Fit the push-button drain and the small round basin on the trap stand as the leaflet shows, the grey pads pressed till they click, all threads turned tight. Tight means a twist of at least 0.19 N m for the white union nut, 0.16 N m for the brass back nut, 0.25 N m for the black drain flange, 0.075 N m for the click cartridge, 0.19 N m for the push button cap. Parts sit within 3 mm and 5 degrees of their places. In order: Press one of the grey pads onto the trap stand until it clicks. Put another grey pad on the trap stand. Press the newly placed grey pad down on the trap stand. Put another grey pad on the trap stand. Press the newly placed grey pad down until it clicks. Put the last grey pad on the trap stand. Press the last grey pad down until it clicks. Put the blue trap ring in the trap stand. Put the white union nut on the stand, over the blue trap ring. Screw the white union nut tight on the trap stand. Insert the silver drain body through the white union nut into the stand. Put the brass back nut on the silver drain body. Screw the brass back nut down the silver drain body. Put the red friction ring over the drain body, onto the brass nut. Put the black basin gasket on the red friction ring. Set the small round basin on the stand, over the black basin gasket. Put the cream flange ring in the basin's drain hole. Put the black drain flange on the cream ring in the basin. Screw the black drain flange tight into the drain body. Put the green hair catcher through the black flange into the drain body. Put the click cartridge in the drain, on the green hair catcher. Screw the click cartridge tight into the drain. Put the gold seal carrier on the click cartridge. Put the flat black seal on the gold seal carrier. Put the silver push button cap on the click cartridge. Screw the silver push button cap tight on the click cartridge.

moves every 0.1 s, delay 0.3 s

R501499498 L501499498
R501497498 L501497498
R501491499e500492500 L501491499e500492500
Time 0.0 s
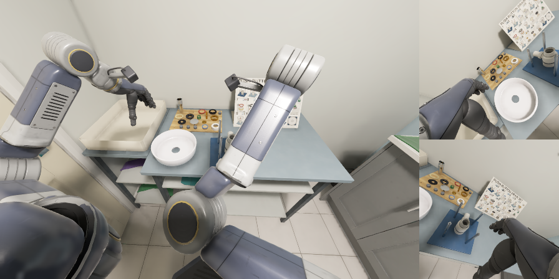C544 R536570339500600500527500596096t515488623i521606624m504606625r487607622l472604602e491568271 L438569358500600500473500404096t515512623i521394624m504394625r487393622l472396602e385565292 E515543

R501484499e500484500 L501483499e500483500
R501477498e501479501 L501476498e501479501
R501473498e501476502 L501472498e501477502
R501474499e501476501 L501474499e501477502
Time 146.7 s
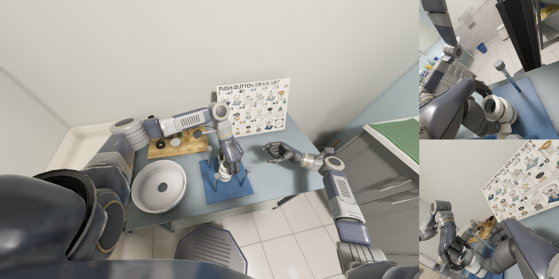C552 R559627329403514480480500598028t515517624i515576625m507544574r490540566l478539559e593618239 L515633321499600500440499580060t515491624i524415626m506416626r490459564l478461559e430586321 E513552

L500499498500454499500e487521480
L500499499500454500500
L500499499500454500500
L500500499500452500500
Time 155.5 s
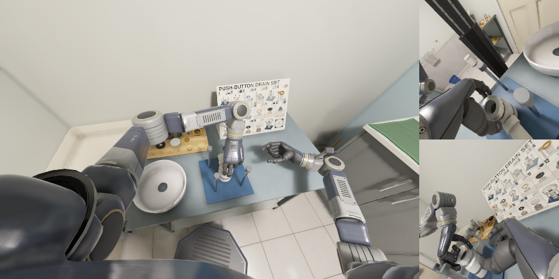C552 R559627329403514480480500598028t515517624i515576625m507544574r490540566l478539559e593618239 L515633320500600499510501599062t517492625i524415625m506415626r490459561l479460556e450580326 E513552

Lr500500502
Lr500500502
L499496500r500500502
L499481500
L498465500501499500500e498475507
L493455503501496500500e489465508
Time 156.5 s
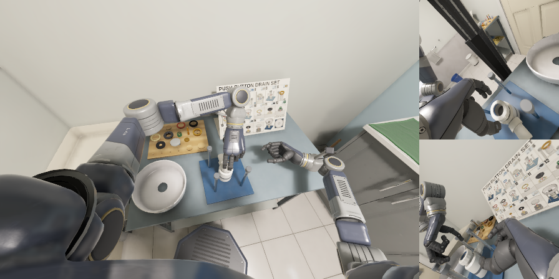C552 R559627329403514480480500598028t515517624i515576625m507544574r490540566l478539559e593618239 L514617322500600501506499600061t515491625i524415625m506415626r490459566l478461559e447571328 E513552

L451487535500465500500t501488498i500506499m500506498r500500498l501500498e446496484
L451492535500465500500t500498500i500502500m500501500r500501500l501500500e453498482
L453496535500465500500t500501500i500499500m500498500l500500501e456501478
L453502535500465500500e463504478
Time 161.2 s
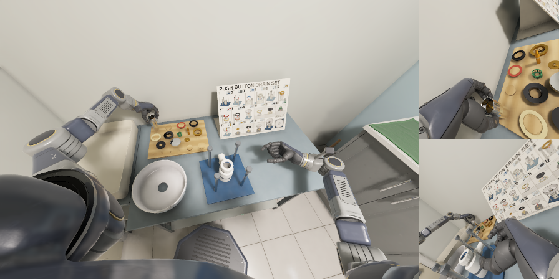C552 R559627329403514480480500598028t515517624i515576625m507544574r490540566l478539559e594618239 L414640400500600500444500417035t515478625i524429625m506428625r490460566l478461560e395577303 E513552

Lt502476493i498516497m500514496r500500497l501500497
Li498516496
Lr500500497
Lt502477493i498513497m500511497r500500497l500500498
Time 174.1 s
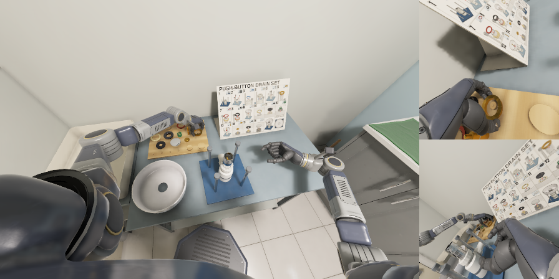C552 R559627329403514480480500598028t515517624i515576625m507544574r490540566l478539559e594618239 L479658391500600500438500421051t515486625i523420626m506421626r490460566l479461560e413588313 E513552

Lt501476495i499513498m500513497r500500497l501500497
L500500499i499514498m500514497r500500497
Ll500500498
Lr500500497l500500498
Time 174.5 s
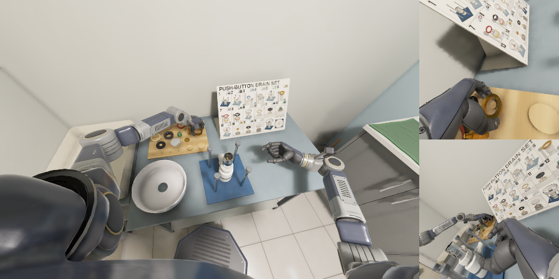C552 R559627329403514480480500598028t515517624i515576625m507544574r490540566l478539559e594618239 L479659391500600500438500421046t515483624i523421625m506422625r490460563l479461557e413588313 E513552

hold
R497500499 L500497498t502476495r500499497l500499498
R483504496 L501487496
R468508493 L503474492e492487502
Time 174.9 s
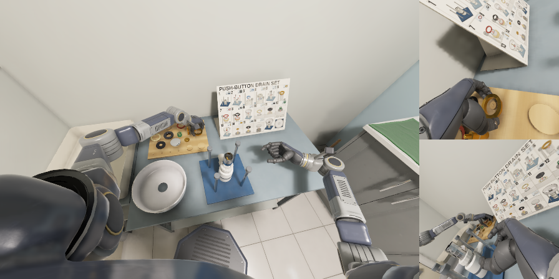C552 R559627329403514480480500598028t515517624i515576625m507544574r490540566l478539559e594618239 L479659391500600500438500421045t515483624i524422625m506423625r490460560l479461554e413588313 E513552

R462506491 L508464481i499512498r500499498l500499499e486480500
R461503490 L514460470500499500500e485480498
R460501490 L518459465e487482498
R461500490 L519459463r499499499l500499499e491482500
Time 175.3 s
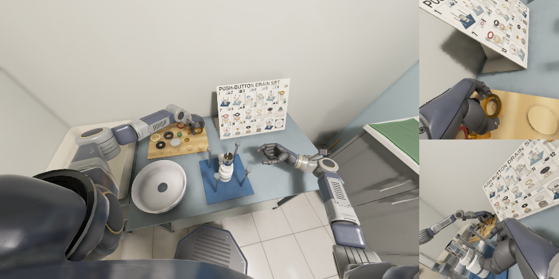C552 R551629328403514480480500598028t515517624i515576625m507544574r490540566l478539559e590621237 L480653389500600500438500421045t515483624i524422625m506424625r490459558l479460552e411585313 E513552

R462500491 L520460463e493482501
R465500492 L519460464e497482503
R472500493 L520462462499499500500e501484505
R480499495 L521465460e504483507
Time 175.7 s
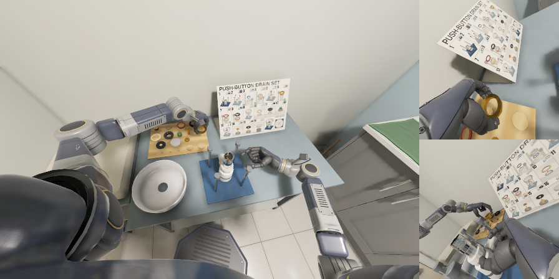C552 R534630324403514480480500598028t515517624i515576625m507544574r490540566l478539559e581626232 L487636376500600501439501421045t515483624i524422625m506424625r490458556l478459551e405577312 E513552

R483500495 L523469458e506486508
R485500495 L524474457500500500500e510487510
R491500497 L524479455e517487513
L525483452499499500500
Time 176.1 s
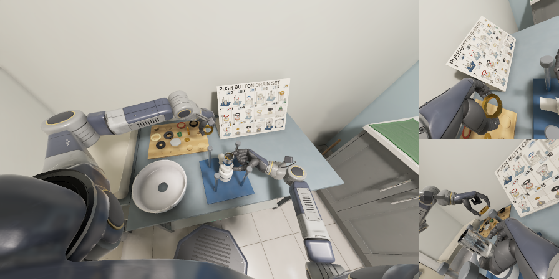C552 R522630322403514480480500598028t515517624i515576625m507544574r490540566l478539559e574629229 L495619359500600500440500420045t515483624i524422625m506424625r490458556l478458551e404569314 E513552

L526486451
L526489452
L522497458e533493515
R500499498 L516503468500499500500e528497511
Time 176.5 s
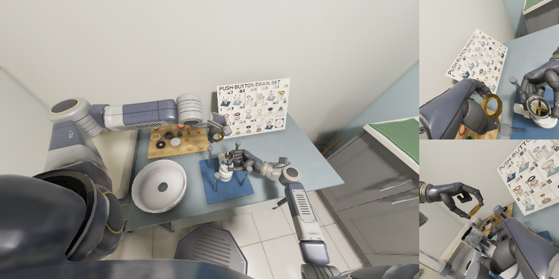C552 R517630321403514480480500598028t515517624i515576625m507544574r490540566l478539559e571630228 L506609339500600500441501419045t515483624i524422625m506424625r490458556l478458551e411563319 E513552

L508503483
L502501494
hold
hold
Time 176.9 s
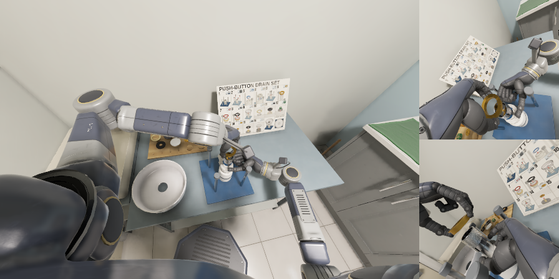C552 R517630321403514480480500598028t515517624i515576625m507544574r490540566l478539559e571630228 L515608322500600500442501419045t515483624i524422625m506424625r490458556l478458551e424562325 E513552

hold
hold
hold
L499507500
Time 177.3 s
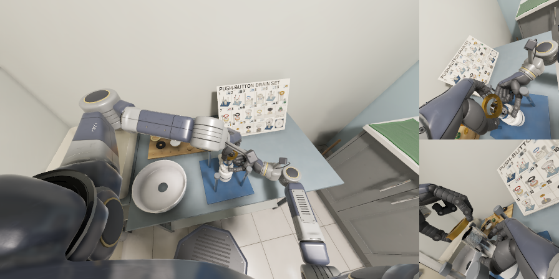C552 R517630321403514480480500598028t515517624i515576625m507544574r490540566l478539559e571630228 L515609320500600500442500419045t515483624i524422625m506424625r490458556l478458551e426562326 E513552

Rt500504500i500496500 L498514501
R500500499500501500500t500512500i500489500 L498515500
Rt500512500i500489500 L500514499
R499499498t500511500i500490500 L500514499
Rt501503499i501498499 L500513499
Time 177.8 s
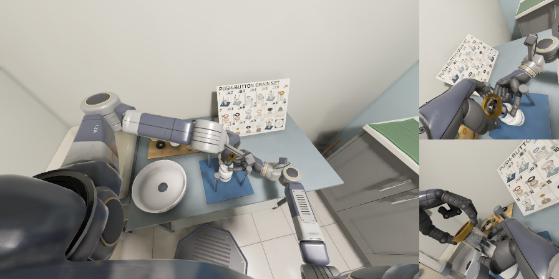C552 R517630321403514480480500598025t515519624i515574625m507544574r490540566l478539559e571630228 L515613321500600500442500419045t515483624i524422625m506424625r490458556l478458551e425564325 E513552

Rt502510497i502490497m500500497r500500498l501500498 L500508499
R499500499t503518494i503483494r500500497
Rm500500497l501500497 Lt503475494r500499500
Rt502522494i503480494m500500497r500500497
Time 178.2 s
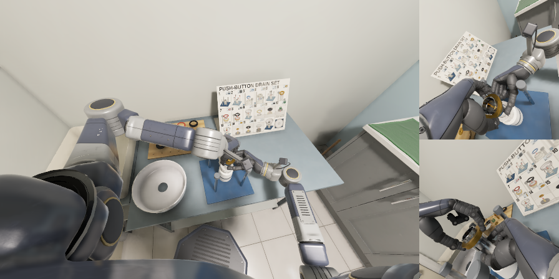C552 R517630321403514481481500598016t515525625i515568625m507544574r490540566l478539559e570630228 L515619321500600500442500419045t515483624i524422625m506424625r490458556l478458551e424568325 E513552

Ri502480494m500500497r500500497l501500498 L500500499500504500500t504471492i498514498m500514496
Rt502521494m500500497l500500498 L500500499500520501500t504468491i498516498m500516496e482492494
Rm500500497r500500497l500500498 L500501499500537501500e469482490
L499501499499542500500i498517497e473467490
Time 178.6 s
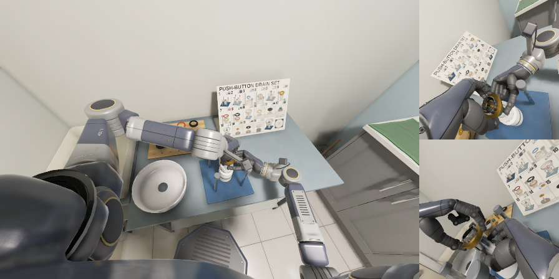C552 R517630321403514481480500598014t515526624i517566625m507544570r490540562l479539556e570630228 L515619321501600500441501419045t515483624i524422625m506424625r490457556l478458551e424569325 E513552

Ri503481494m500500497r500501497l500501498 L499501498499537500500t502470492e487454494
L500501499499532500500e498456497
Rm500500497l500501498 L500501499499530500500t501473493i499515498m500514496
L500500500500531500500t501474494i499514498m500514497
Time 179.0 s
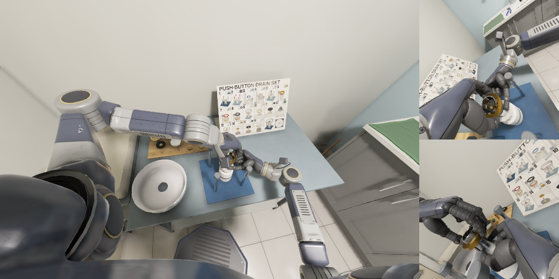C552 R517630321403514481481500598014t515525624i515566625m507544566r490540559l479540554e570630228 L515619321500600500409500459045t516482624i523421625m506423625r490457556l478458551e415560322 E513552

Rm500501498r500501499l500501499 L500500500500533500500t501475494m500513497
L500501499500534500500i499513498e508526505
L501501498500538501500t501476494
Rr499501499 L501501498500547501500t500476494
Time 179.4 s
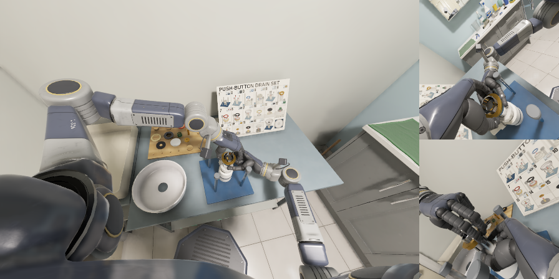C552 R517631321403514481481500598014t515525624i515566625m507544563r490540557l478541552e570630228 L516619322500600501400500504045t516482624i524421625m506423625r490457556l478458551e413552321 E513552

L501501499500554501500e543516515
L501501499500557501500t500475494
L501501498501558501500e558498513
L501500498501558501500
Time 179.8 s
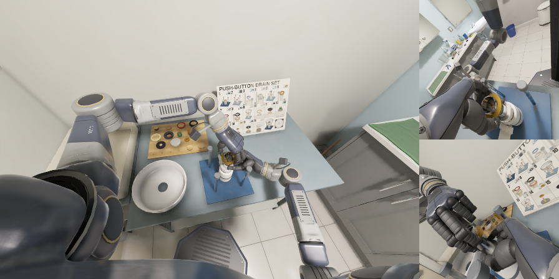C552 R517630321403514481481500598015t515525624i515566625m507545562r490542556l478541551e570630228 L516619321501600500423501563045t516483624i524422625m506424625r490457556l478458551e421564324 E513552

L500500498501551501500t500483497i499509499m500509498e552493504
L500500498501529501500t500496500i500502500m500502500
Lt500501500i500499500m500499500
L499500500501502501500t500502500i500497500m500497500
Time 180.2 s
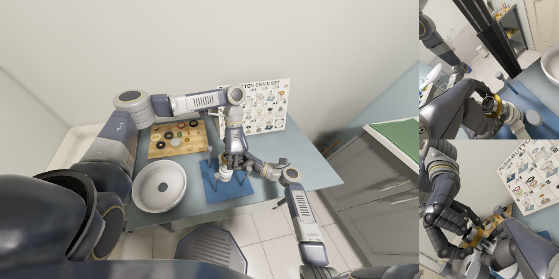C552 R517630321403514481481500598015t515525624i515566625m507545562r490542556l478542551e570630228 L517619321501600499498501600045t516483624i524422625m506424625r490457556l478458551e444565329 E513552

L499500500t500502500i500496500m500496500
hold
L499500499501492500500t500505500i500497500m500496500r500501502l500501501
L499500499501470500500t499504500i500499500r500502504l500501504e470504499
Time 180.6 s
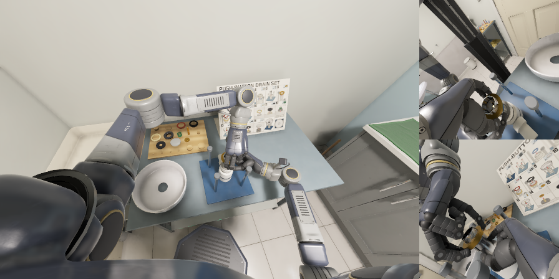C552 R517630321403514481481500598015t515525624i515566625m507545562r490542556l478542551e570630228 L517619321500600499514501599050t516486624i524419625m506422625r490457556l478458551e451564329 E513552

L498500499501450500500t499502500r500501503l500501503e452503497
L497499499500442500500i500501500r500501506l501501505
L497499499500441499500r500501505e442501487
L498499499500443499500r500500504l500500503
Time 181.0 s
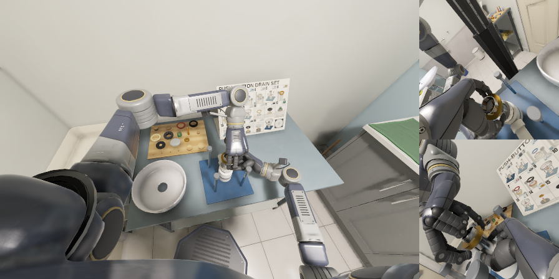C552 R517630321403514481481500598015t515525624i515566625m507545562r490542556l478542551e569630228 L516619321500600501484499599058t516490625i524417625m506417625r490459559l478459553e445564329 E513552

L499499499500447499500r500500502l500500502e460483486
L500499498500456499500r500500502e473472489
L500499498500465499500e485465493
L500499499500468499500l501500501
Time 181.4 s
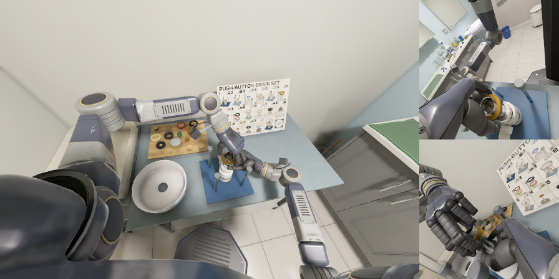C552 R517630321403514481481500598015t515525624i515566625m507545562r490542556l478542551e570630228 L516619321499600500414499551057t515489625i524417625m506417625r490459564l478460557e423564324 E513552

L499499499500469500500
L499500498500471500500e505473498
L500500497500471500500l500501501e503500502
L500500498500471499500e500527504
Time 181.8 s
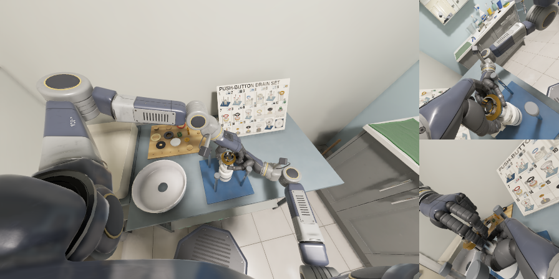C552 R517630321403514481481500598015t515525624i515566625m507545562r490542556l478542551e570630228 L516619321499600500400499499057t515489625i524417625m506417625r490459566l479460559e415549321 E513552

L500499500500469499500e503543506
Re502499501 L500499500500462500500e516541510
L500499500501456500500t500499500i500501500m500501500
Rt501522494r500501499 L501500499501450501500t500497500i500502500m500502500e552516517
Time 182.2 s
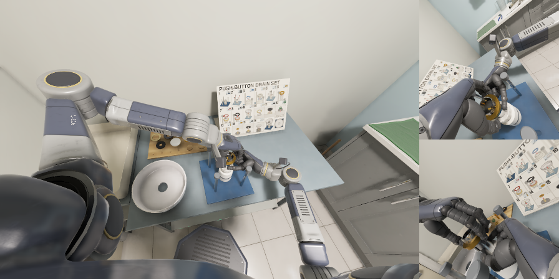C552 R517630321403514481481500598015t515525624i515566625m507545562r490542556l478542551e570630228 L515619320500600500410500457057t515489625i524417625m506417625r490460566l478461560e416548322 E513552

L501500499500445501500t501488499i499506500m500506499r500500498l501499498
L501499499501457501500t500495500i500505500m500505500r500500501l501500500e553511509
L500499499501480501500t500501500i500505500m500505500r500500501
L499499499t500491499i500504499m500505499r500500501
